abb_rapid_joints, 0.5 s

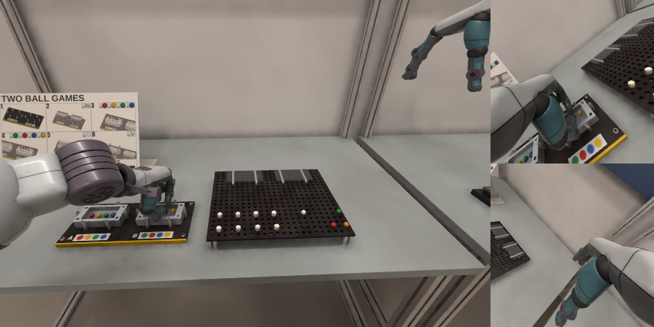R joints 54 89 19 94 89 -90 4, 603 -676 1138, 0 0 -100, 100 0 0, 119, tips 21 -14 152, 30 130 154, 6 130 155. L joints 125 39 -93 114 52 -57 56, 760 -19 836, 12 -7 -99, -86 50 -14, 5, tips 24 -40 133, 26 -77 136, 9 -54 91. Torso joints 271. Base. Head -23 31. Camera 263 -35 1243, 79 -34 -52, -39 -92 0
T_ROB_R: MoveAbsJ [54.2,89.4,19.1,94.0,89.3,-89.6,3.7], vmax, fine, tool0;
T_ROB_R: g_MoveTo 119.0;
T_ROB_R: Set_thumb [21.3,-13.6,151.9];
T_ROB_R: Set_index [29.9,129.6,153.6];
T_ROB_R: Set_middle [5.8,130.3,154.5];
T_ROB_L: MoveAbsJ [124.8,39.4,-92.7,113.8,51.5,-57.0,55.9], vmax, fine, tool0;
T_ROB_L: g_MoveTo 4.8;
T_ROB_L: Set_thumb [24.0,-40.3,133.4];
T_ROB_L: Set_index [26.2,-76.7,136.1];
T_ROB_L: Set_middle [9.0,-54.3,90.6];
Set_torso [271.2];
Set_base [0.0,0.0,0.0];
Set_head [-23.2,31.1];

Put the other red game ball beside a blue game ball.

T_ROB_R: MoveAbsJ [54.1,89.2,19.0,94.0,89.1,-89.6,3.7], vmax, fine, tool0;
T_ROB_R: Set_thumb [21.2,-13.5,151.9];
T_ROB_L: MoveAbsJ [127.3,37.1,-91.3,115.0,53.7,-60.6,57.8], vmax, fine, tool0;
T_ROB_L: Set_thumb [24.2,-40.1,133.5];
T_ROB_L: Set_index [26.2,-76.7,135.0];
T_ROB_L: Set_middle [9.0,-54.4,92.2];
Set_torso [272.8];
Set_base [-0.1,0.0,0.0];
